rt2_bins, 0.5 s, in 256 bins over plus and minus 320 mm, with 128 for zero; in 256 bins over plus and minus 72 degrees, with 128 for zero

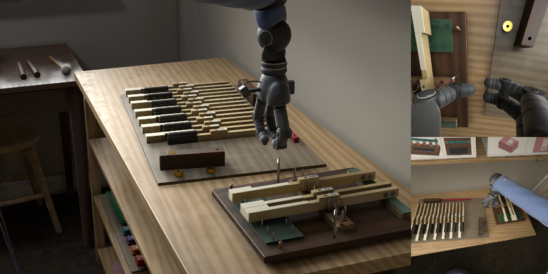R 818 -513 90, 1 -3 -100, 5 100 -3, 14, tips 0 -19 159, 15 18 160, -15 18 161. Base. Camera 173 -1884 714, 30 88 -37, 94 -33 -1

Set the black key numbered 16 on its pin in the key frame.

0 121 185 122 129 129 125 231 128 128 128 128 128 128 128 128 128 128 128 128
